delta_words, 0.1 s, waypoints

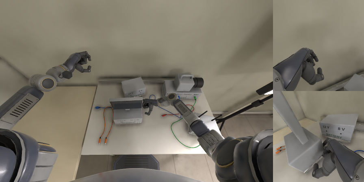R 42 727 310, -57 65 -51, -61 7 79, 43, tips 15 13 109, 13 99 110, 7 44 74, -10 41 66, -22 39 59. L -251 406 451, 50 71 50, 0 57 -82, 12, tips 17 -28 107, 18 -66 108, 6 -43 74, -10 -40 66, -21 -39 60. Base. Head 0 56. Camera 777, 0 83 55, 100 0 0

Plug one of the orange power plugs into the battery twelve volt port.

R right 6 down 1 near 40 ccw 1 close 17t500500500i505466496m500500500r500500500l501500499 L right 1 up 1 near 2 tipaway 0 open 1t500500500i500500500m500500500r500500500l501500500 B500500500 E497498
